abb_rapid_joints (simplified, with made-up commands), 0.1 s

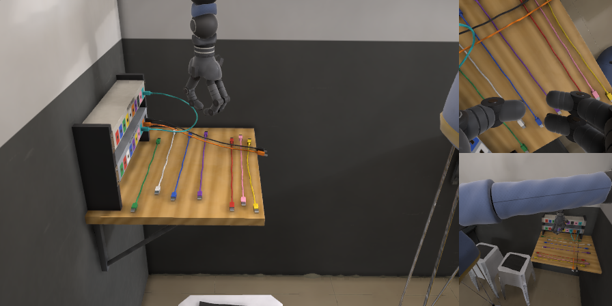R joints 101 70 -115 102 -74 -1 -20, 672 -583 1082, 1 -2 -100, -78 62 -2, 22, tips 0 -23 158, 15 22 160, -15 22 160. Torso joints 928. Base. Camera 593 594 1557, 0 -88 -47, -100 -1 1
MoveAbsJ [100.5,69.8,-115.0,101.8,-74.4,-1.2,-20.1], v10, fine, tool0;
g_MoveTo 22.4;
Set_thumb [0.0,-23.2,158.4];
Set_index [15.2,21.7,160.2];
Set_middle [-15.2,21.8,160.1];
Set_torso [927.9];
Set_base [0.0,0.0,0.0];

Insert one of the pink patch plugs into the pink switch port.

MoveAbsJ [97.6,70.5,-113.7,108.5,-73.5,-3.7,-24.8], v400, fine, tool0;
g_MoveTo 22.2;
Set_thumb [0.0,-23.9,158.5];
Set_index [15.2,22.3,160.4];
Set_middle [-15.2,22.2,160.4];
Set_torso [930.3];
Set_base [0.1,0.1,0.0];
